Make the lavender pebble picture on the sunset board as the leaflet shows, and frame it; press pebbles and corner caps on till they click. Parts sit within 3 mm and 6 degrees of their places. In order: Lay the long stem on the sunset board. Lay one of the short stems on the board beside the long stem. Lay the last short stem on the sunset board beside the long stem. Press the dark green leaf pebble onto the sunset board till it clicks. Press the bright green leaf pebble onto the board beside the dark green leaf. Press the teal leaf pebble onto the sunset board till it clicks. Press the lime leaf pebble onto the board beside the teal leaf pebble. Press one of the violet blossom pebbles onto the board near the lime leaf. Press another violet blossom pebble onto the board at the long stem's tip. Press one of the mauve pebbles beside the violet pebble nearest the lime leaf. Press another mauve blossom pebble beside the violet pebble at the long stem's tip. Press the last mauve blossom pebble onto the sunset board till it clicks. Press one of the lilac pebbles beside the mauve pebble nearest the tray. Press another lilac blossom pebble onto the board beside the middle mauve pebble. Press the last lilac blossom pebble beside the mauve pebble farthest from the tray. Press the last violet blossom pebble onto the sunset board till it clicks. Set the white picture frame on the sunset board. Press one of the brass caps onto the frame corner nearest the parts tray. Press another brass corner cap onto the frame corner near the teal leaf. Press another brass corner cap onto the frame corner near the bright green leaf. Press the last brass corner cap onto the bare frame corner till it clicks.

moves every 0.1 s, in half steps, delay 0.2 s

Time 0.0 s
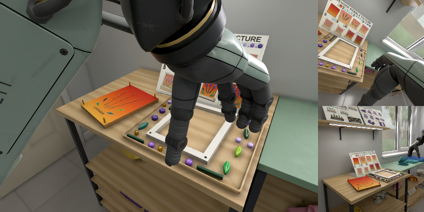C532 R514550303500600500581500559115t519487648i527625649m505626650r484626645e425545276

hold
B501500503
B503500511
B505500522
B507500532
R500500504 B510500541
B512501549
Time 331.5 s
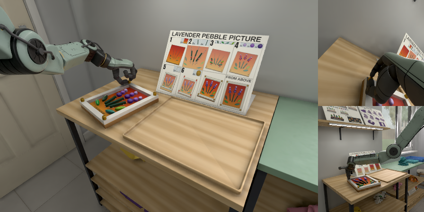C532 R455597464519597512584477550001t522542628i524569632m508554576r487551567e415527355

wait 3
R500496498t501505498i501494497
R500498498t500501500i500499500
Rt500499500i500501500
hold
Rt500498500i500502500
R500500500t500498500i500502500
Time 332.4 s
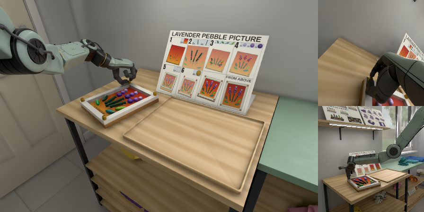C532 R456597464519597512584477550001t522542629i524570632m508554576r487551567e415527355

R500498502498500504500t500495500i499506499m500499503r500499503
R502492502495500510500t500497500i499504499m500500507r500498507
R504488502490500515500m500500507r500497508
R504486502488500519500t501500500m500500507r500498507
R504482502488500521500m500499506r500499505
R504482502490500519500i500500499m500499505
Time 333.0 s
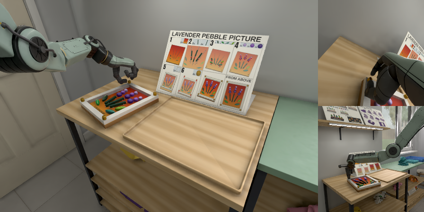C532 R456595464511599507585487551008t522537629i523575631m508553583r487549575e418525357

R504484500m500500503r500500502
R500486500498500504500
R498492498
R500496500
hold
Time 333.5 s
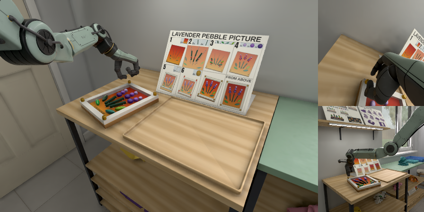C532 R456591464500600501586499551008t522537629i524575630m508552589r487548579e420523360

hold
R500488498t500496500i500504500
R497474492t500492501i499507500
R492468477t500490502i499510500
R490466463t500489501i499510500
R490460461t498489504i498510505
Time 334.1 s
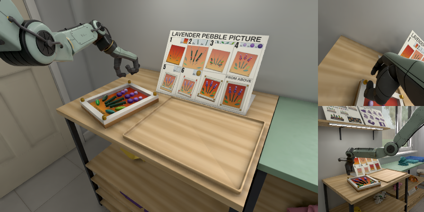C532 R456588463500600500586500551014t522533629i523579630m508552589r487548579e420524358

R492452463t496489510i498507509
R492448467t496493510i498505510
R491448469t498497506i499505507
R492448467t498500502
R492448467
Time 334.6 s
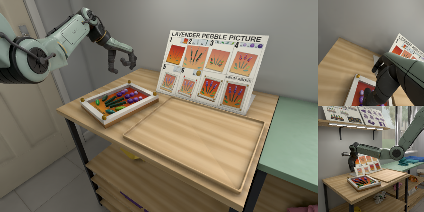C532 R453574452500600501586499551039t518516640i520595641m508553589r487548579e418532347

R490450465t502499501
R490452465
R492464467
R493478471t500499500
R496488477
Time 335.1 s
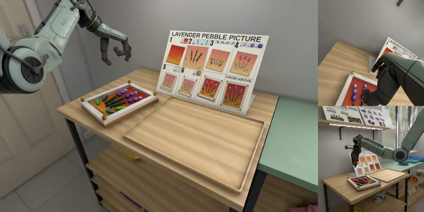C532 R450561442500600501586499551041t520515642i520597643m508553589r487548579e416535342

R498496484
R497500490
hold
R500500498
hold
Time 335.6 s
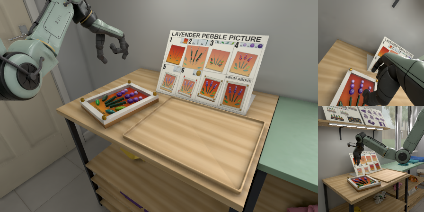C532 R449558437500600501586499551042t519514642i520597643m508553589r487548579e416536340

hold
hold
hold
hold
hold
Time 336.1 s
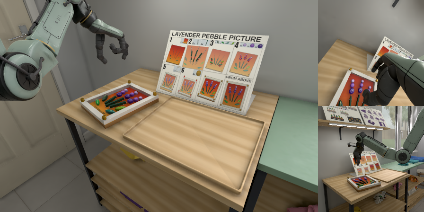C532 R449558437500600500586500551042t519514642i520597643m508553589r487548579e416536340

hold
hold
hold
hold
hold
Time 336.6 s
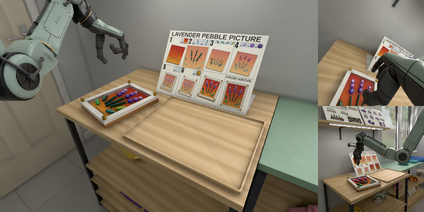C532 R449558437500600500586500551042t519514642i520597643m508553589r487548579e416536340

done
